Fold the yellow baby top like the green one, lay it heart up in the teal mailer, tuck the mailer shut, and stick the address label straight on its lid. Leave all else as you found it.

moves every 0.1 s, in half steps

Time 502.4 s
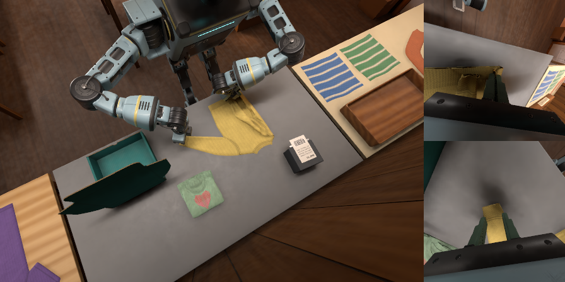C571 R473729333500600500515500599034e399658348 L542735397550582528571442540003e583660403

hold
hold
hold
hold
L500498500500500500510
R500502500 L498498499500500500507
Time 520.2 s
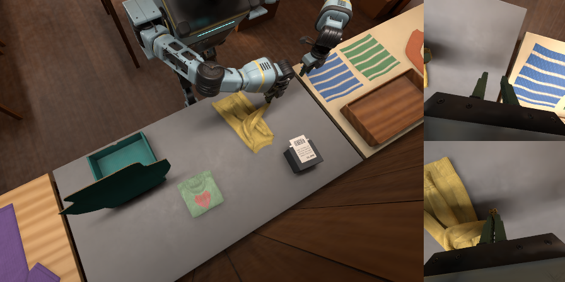C571 R577722381500600500587500549004e502655362 L618706409500600500587500549029e636651484

hold
R504500499
hold
R500500500
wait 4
R493498502
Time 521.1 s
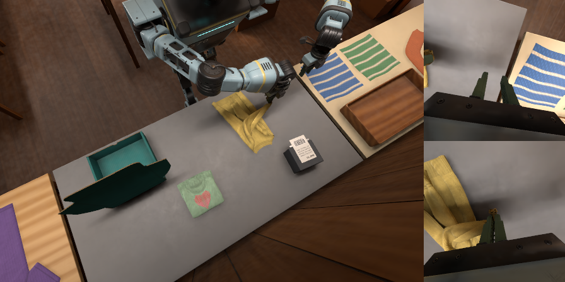C571 R577722381500600500587500549004e503656363 L618706409500600500587500549029e636651484

R484494503
R477492505
R475492506
R473492504500502500500
R473492506
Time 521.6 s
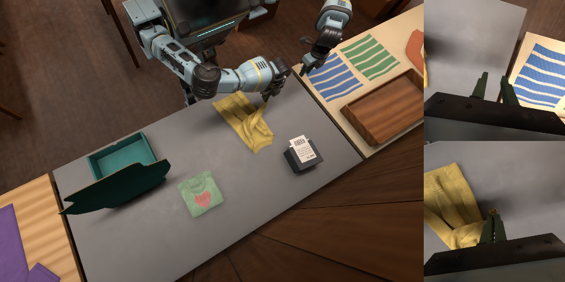C571 R571720382500600499587500548004e499653359 L618706409500600500587500549029e636651484

R471494505
R468496506e477488482
R465496505e477486482
R463498504502500501500e475488481
R463500504
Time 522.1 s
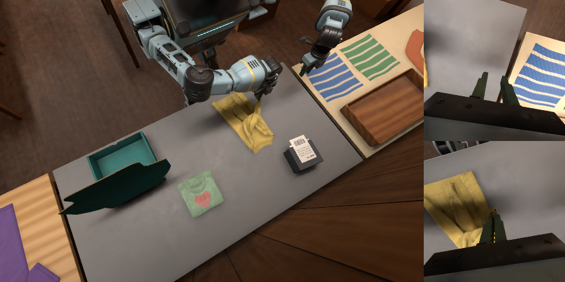C571 R562719384500600500588500548004e493650354 L618706409500600500587500549029e636651485

R463504504500498500500
R463506504
R461508504500498500500
R460510501502498501500
R460514501
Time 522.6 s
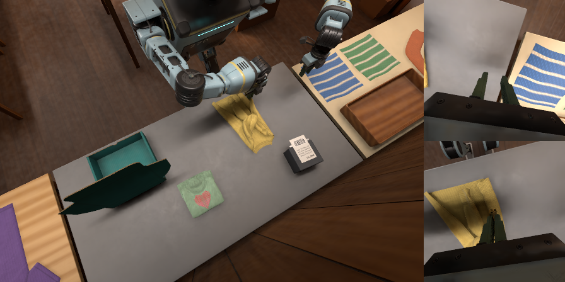C571 R552722385500600500587499550004e486650349 L618706409500600500587500549029e636651484

R461514502499498502500
R461514502499496502500
R463514503e478496489
R464518501500498500500
R466518499500498500500
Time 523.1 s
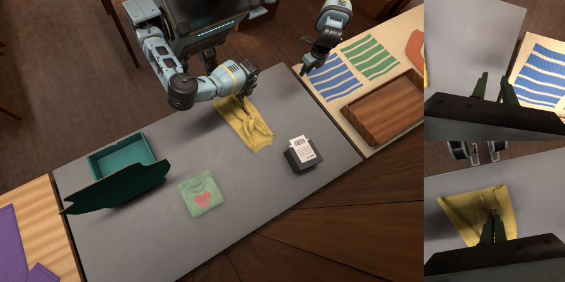C571 R542726385500600500585500552004e480650346 L618706409500600500587500549029e636651484

R468520500500498500500
R470520501500498500500
R472520501500496500500
R475518500
R475518500
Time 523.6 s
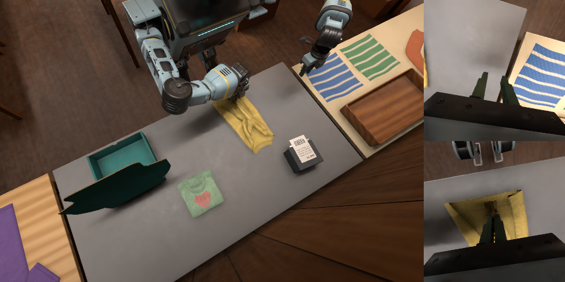C571 R534731385500600500584500554004e475653343 L618706409500600500587500549029e636651484

R477518501
R480516502
R482514503
R484512503
hold
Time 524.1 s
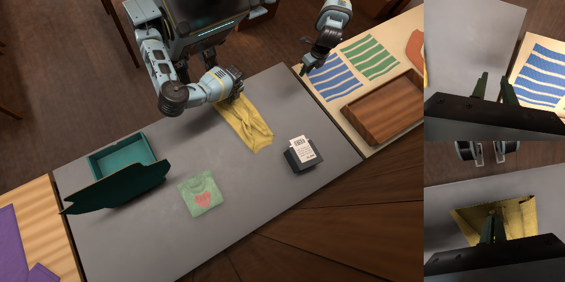C571 R529735385500600500584500554004e471655342 L618706409500600500587500549029e636651484

hold
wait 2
R498502499500498500506
R498502499500498500511
hold
R500502500502500501506
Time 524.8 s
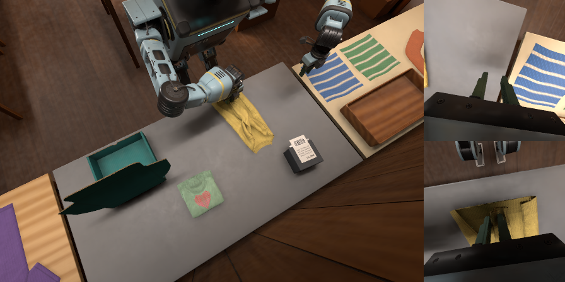C571 R529735385500600500584500555015e471655342 L618706409500600500587500549029e636651484

hold
R498500499500500500505
R497500501
R497500501
R498490499
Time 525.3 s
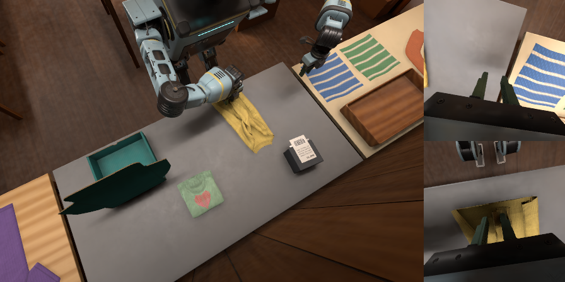C571 R529735385500600500584500555026e471655342 L618706409500600500587500549029e636651484

R498480499
R496474499500502500500
R492474497e487478496
R487478496500504500500e486478497
R479482493500504500500
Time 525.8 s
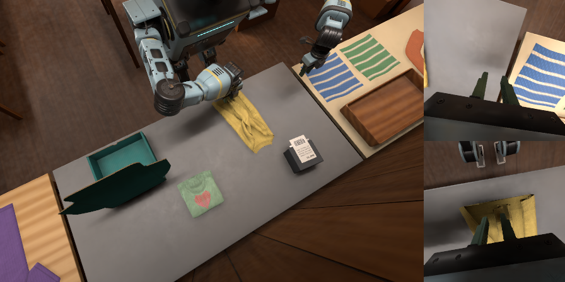C571 R527729385500600500585500553026e468651341 L618706409500600500587500549029e636651484

R470486490500504500500
R462488487500504500500
R459490484500506500500
R459494484
R460502487
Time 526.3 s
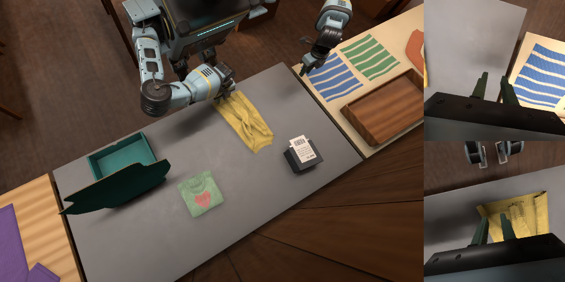C571 R517726382500600500587500550026e457649338 L618706409500600500587500549029e636650484

R464506488500502500500
R470512490
R473514491e474500496
R477514494 Le500500500
R481512494
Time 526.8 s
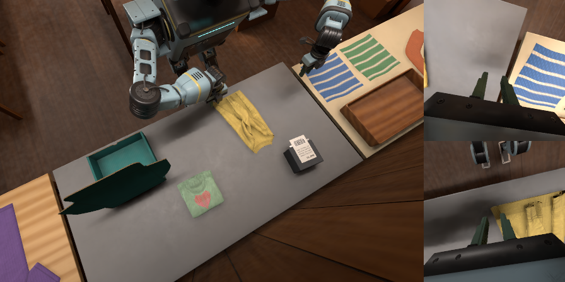C571 R509730379500600500587500549026e449649337 L618707409500600501587500549029e636651484

R491506497
hold
R500500500
hold
R500500500500500500503
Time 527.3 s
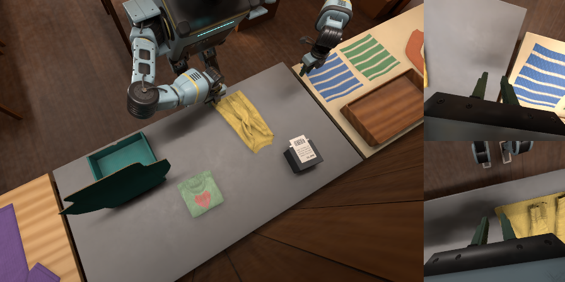C571 R507730379500600500587500549028e448649337 L618706409500600500587500549029e636650484

R503504503
R508508507
R512512508
R511514510500500500504
R506516506
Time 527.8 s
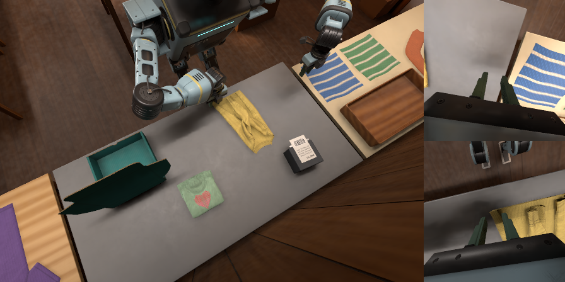C571 R510733380500600500587500549033e451651337 L618706409500600500587500549029e636650484

R503518503
R501516503
R502514501
hold
R498502499500500500494
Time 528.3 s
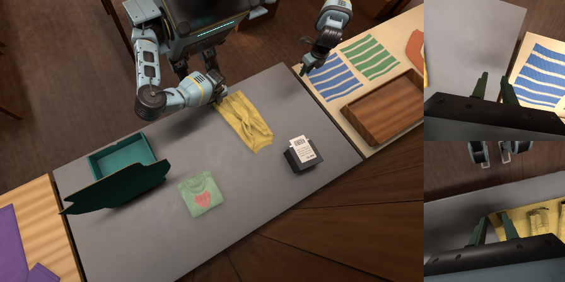C571 R510736381500600500587500549033e453654337 L618706409500600500587500549029e636650484

R496500499
R494500498500500500490
R495500496
R493500496500500500493
R493500496
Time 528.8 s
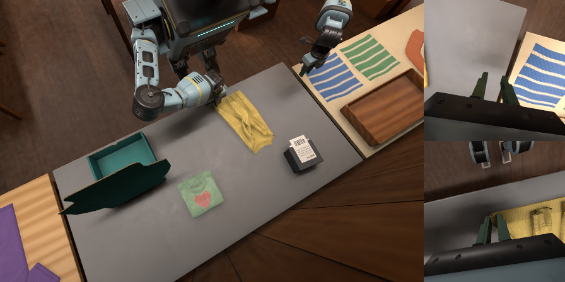C571 R509737380500600500587500549014e451654337 L618706409500600500587500549029e636650484

R495500496499500502495
R495500496
R495500496500500500495
R492500497
R494500498
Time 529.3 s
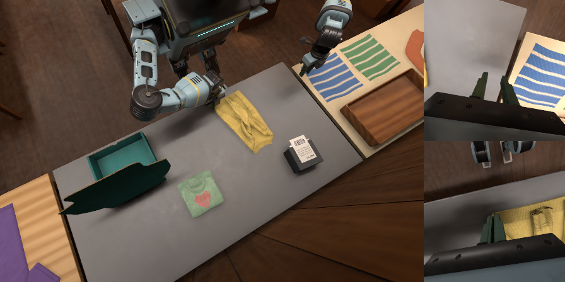C571 R507736379500600500587500549003e449654337 L618706409500600500587500549029e636650484

hold
hold
R500500500
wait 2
R502496501499500504500
R501492503495500509500
R505490504492500512500
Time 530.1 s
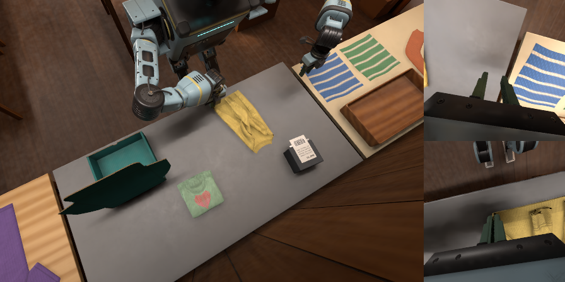C571 R507735379496600498587505549003e451653337 L618706409500600500587500549029e636650484

R505490504491500514500
R507490504492500516500
R508492507490500518500
R510492508489500520500
R512492508489500520500
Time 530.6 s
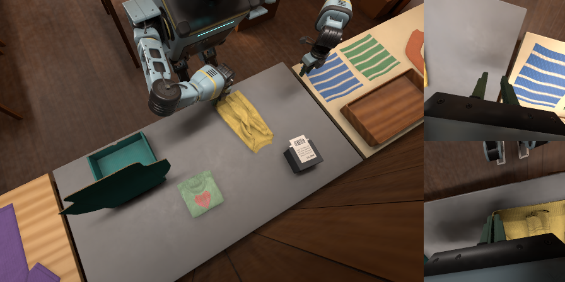C571 R509733381480597489585523548003e465650340 L618706409500600500587500549029e636650484

R513492506489500520500
R512494508487500521500
R514496509489500520500
R514500509489500520500
R514504509490500518500
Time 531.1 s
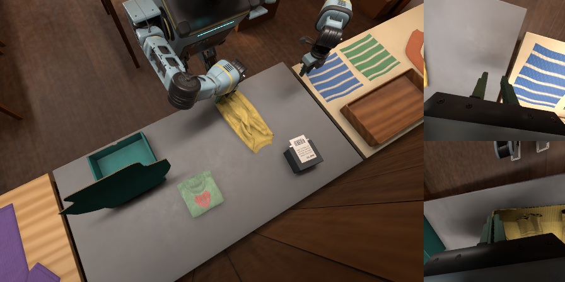C571 R513732383462590479579543544003e481650347 L618706409500600500587500549029e636650484

R514506509491498516500
R515506507491498514500e544502527
R515506507491500514500
R513506506494500513500
R511508506494500511500
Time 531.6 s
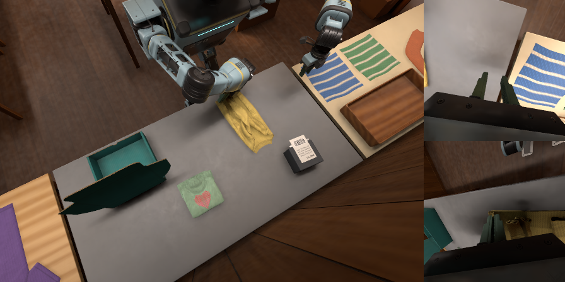C571 R517733385451583473572556541003e493652354 L618706409500600500587500549029e636650484

R505504504
hold
R500500500
hold
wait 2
R500500500500500500510
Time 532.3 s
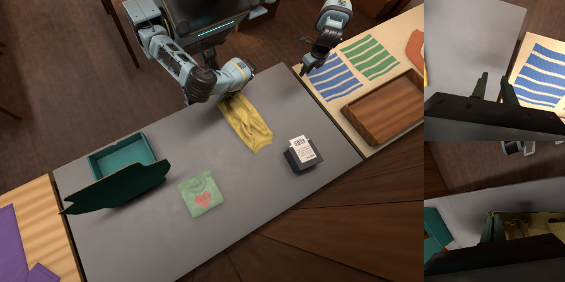C571 R517734385450582472572557540003e495653355 L618706409500600500587500549029e636650484

R502500501500500500507
hold
hold
R502500501500500500503
R502498501500500500504
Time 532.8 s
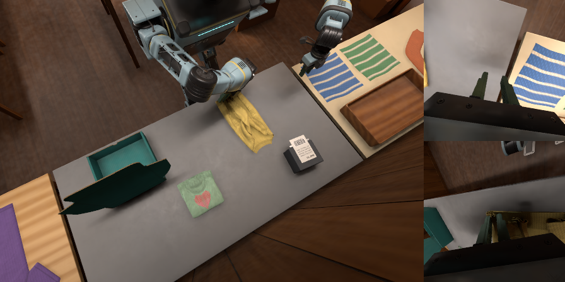C571 R518734386450582472572557540014e495653355 L618706409500600500587500549029e636650484

R507490504
R513482506503500499500
R516478508503500497500
R513474504504500495505
R511470499508496488500
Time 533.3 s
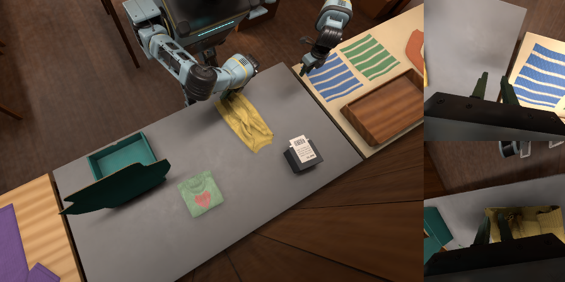C571 R521728387453584474573554542019e495650356 L618706409500600500587500549029e636650484

R508466494512494483503
R506464489515494480500
R503464486516492478503
R502470482516490476500
R502476482518488478500
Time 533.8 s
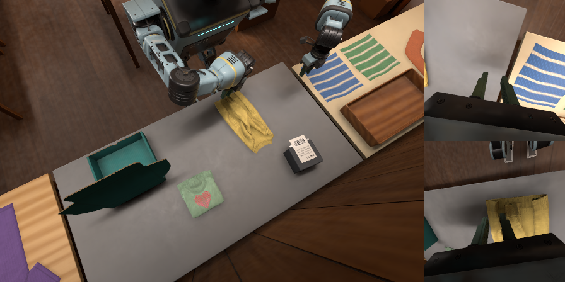C571 R522719384473595484578531554025e481645347 L618706409500600500587500549029e636650484

R501482477517484480500e440492472
R500484475515482482503
R501486473513482481500
R499488472512484483500
R499492472511484485500
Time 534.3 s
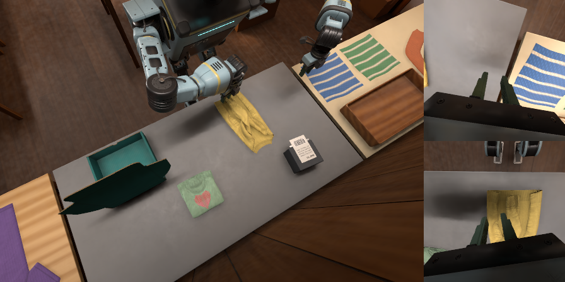C571 R522715377491599494571511569028e465644341 L618706409500600500587500549029e636650484

R498494474511486487500
R497498476508488488500
R497500478506490489503
R498500487504494493500
hold
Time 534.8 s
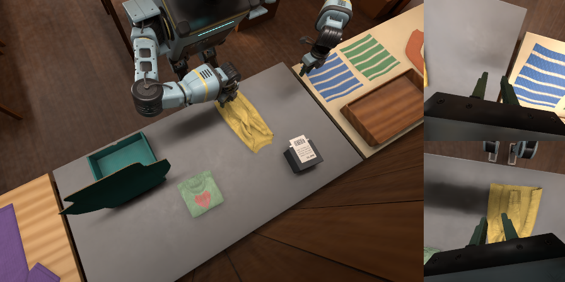C571 R521715372500600500565500576031e453647338 L618706409500600500587500549029e636650484

hold
hold
hold
hold
R508500490500496500500 L496500488500506500500
R513500479500490500500 L490500478500512500500
